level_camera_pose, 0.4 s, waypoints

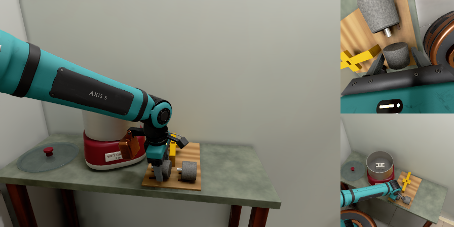R -20 419 583, 11 98 17, -23 20 -95, 74. Camera 460, 0 35 93, 100 -1 0
R495605396511598517477520405074

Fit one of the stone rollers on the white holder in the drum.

R495605396511598518477520405050
